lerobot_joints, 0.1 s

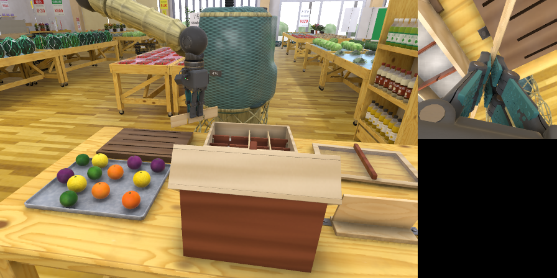R joints 115 19 70 115 108 71 -63, 576 93 130, 0 0 -100, -47 -88 0, 4. Torso joints 559. Base. Camera 1324 509 423, -82 -40 -42, -44 90 0
{"j1.pos": 115.0, "j2.pos": 19.4, "j3.pos": 70.4, "j4.pos": 115.0, "j5.pos": 107.8, "j6.pos": 71.3, "j7.pos": -63.4, "grip.pos": 4, "t1.pos": 558.7, "forward.pos": 0.0, "left.pos": 0.0, "turn_left.pos": 0.0}

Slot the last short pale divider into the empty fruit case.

{"j1.pos": 112.8, "j2.pos": 13.5, "j3.pos": 73.0, "j4.pos": 110.4, "j5.pos": 107.7, "j6.pos": 72.4, "j7.pos": -76.2, "grip.pos": 0, "t1.pos": 558.6, "forward.pos": 0.0, "left.pos": 0.0, "turn_left.pos": 0.0}
